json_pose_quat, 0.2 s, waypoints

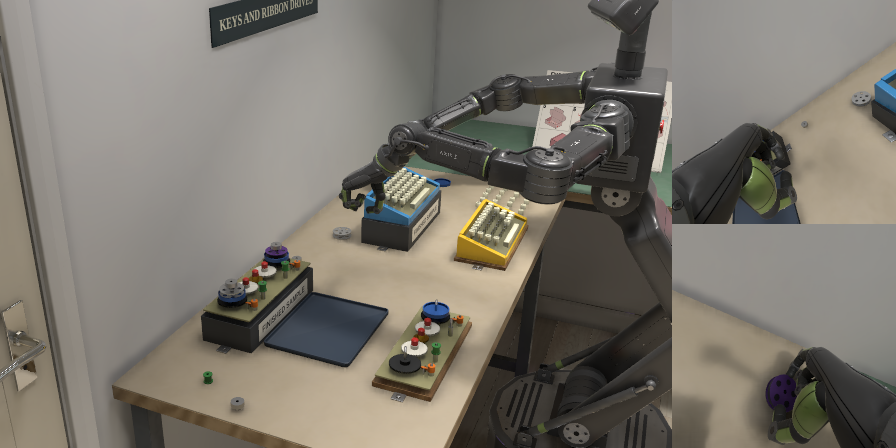R 665 -105 828, 0 0 -100, 93 -36 0, 25, tips 16 19 107, 17 74 107, 7 44 64, -10 41 57, -22 41 52. L 516 468 1003, 1 -2 -100, -100 -2 -1, 8, tips 17 -30 107, 18 -64 108, 6 -43 74, -10 -40 66, -21 -39 60. Base. Camera -46 1935 1687, 36 -84 -41, -92 -39 0
{"right": {"position": [0.665, -0.105, 0.828], "rotation": [0.002, -0.824, -0.567, -0.001], "gripper": 0.025, "thumb": [0.016, 0.019, 0.107], "index": [0.017, 0.074, 0.107], "middle": [0.007, 0.044, 0.064], "ring": [-0.010, 0.041, 0.057], "little": [-0.022, 0.041, 0.052]}, "left": {"position": [0.516, 0.468, 1.003], "rotation": [0.004, 0.713, -0.701, 0.007], "gripper": 0.008, "thumb": [0.017, -0.030, 0.107], "index": [0.018, -0.064, 0.108], "middle": [0.006, -0.043, 0.074], "ring": [-0.010, -0.040, 0.066], "little": [-0.021, -0.039, 0.060]}, "base": [0.000, 0.000, 0.000]}

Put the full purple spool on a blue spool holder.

{"right": {"position": [0.664, -0.105, 0.836], "rotation": [0.000, -0.823, -0.567, -0.002], "gripper": 0.010, "thumb": [0.017, 0.031, 0.104], "index": [0.019, 0.063, 0.104], "middle": [0.007, 0.045, 0.063], "little": [-0.021, 0.041, 0.052]}, "left": {"position": [0.517, 0.468, 1.002], "gripper": 0.009, "index": [0.017, -0.065, 0.109], "middle": [0.006, -0.044, 0.073], "ring": [-0.010, -0.040, 0.065]}}
